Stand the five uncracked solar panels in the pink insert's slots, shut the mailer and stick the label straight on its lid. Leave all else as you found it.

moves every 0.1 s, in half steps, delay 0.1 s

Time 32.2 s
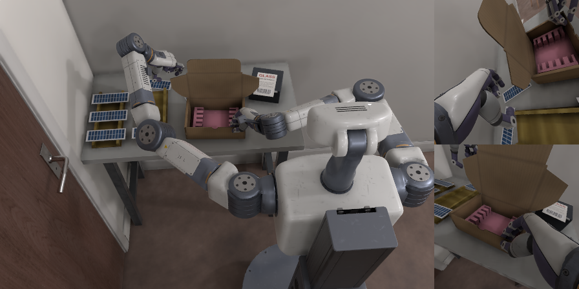C556 R505797469450586499488494599000t517542623i523556625m506555623r490543555l478542551e610757467 L444778513496600506408499460033t515486609i515420610m506456574r490459566l479461560e443754431

R514504522498464499500
R513504524498464499500
R511506527498464499500
R513506530499464502500e540482500
R512506532500462500500t499513495i499491497e534476499
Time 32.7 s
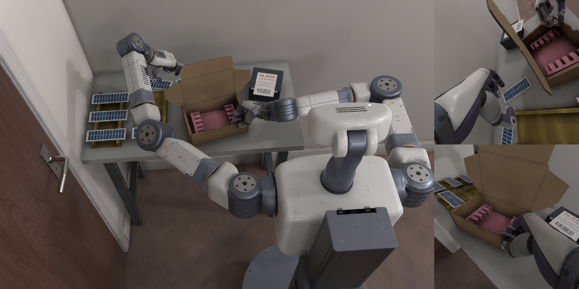C556 R508797474453587482455494589000t517542623i523556625m506554623r490543555l478542551e625754468 L444778513496600506408499460033t515486609i515420610m506456574r490459566l479461560e443754431

R511508534498462499500e522478499
R509508535498464499500e517478500
R509508535498466499500
R507508534500470500500
R506508532499474502500
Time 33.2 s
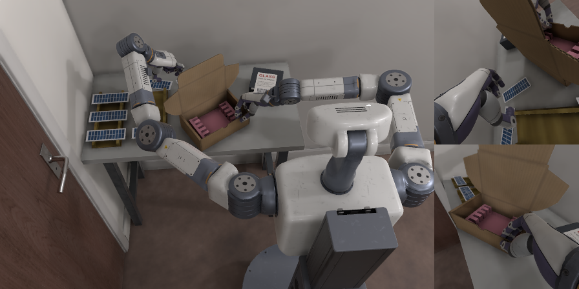C556 R511797482461587470430494571000t517542623i523556625m506554623r490543555l478542551e629749468 L443778513496600506408499460033t515486609i515420610m506456574r490459566l479461560e443754431

R505508523497480501500
R504508514498486499500
hold
Rm500497499
hold
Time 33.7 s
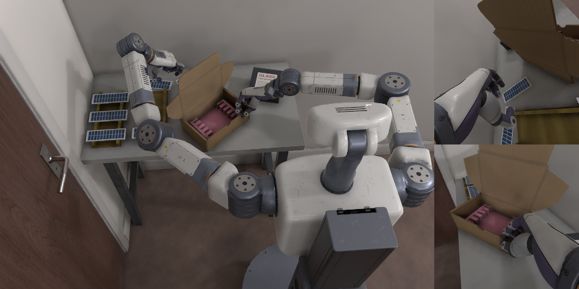C556 R512797485463586465423493564000t517542623i524556625m506554624r490543555l478542551e629751468 L444778513496600506408499460033t515486609i515420610m506456574r490459566l479461560e443754431

hold
R499502502500500500500
hold
hold
R500502500
R500500500
Rt498514494i498490496m500496498
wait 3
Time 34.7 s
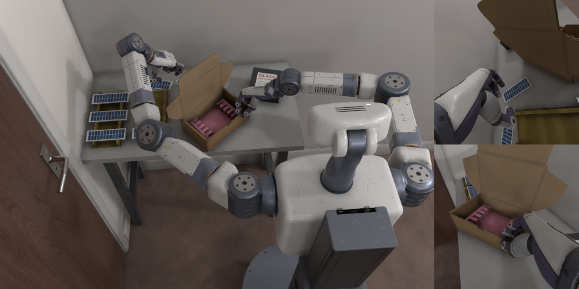C556 R512797485463586466424493564000t517541624i523557625m506555624r490543555l478542551e629751468 L444778514496600506408499460033t515486609i515420610m506456574r490459566l479461560e443754431

Rt499507497i499495498m500498499
Rt501500500i500500501m499500500
Rt500498500i500502500m500502500
Rt500496500i500504500m500504500
Rt499489500i500510499m501511500r500499502l500499501
Rt499488500i500510500m500509501r500496504l500500503
Ri500506500m500507501r500499506l500499504
Rt499496501r500499506l501498506
Rm500501501r500500510
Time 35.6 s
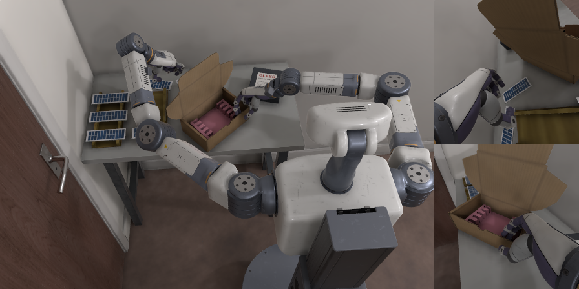C556 R512797485463586466424493564023t516528624i523567625m506565624r490541560l478541554e629751468 L444778514496600506408499460033t515486609i515420610m506456574r490459566l479461560e443754431

Rt500499501l501499502
Rr500500507l500500502
R500500500r500501504
R500488500
R499464497r500500502
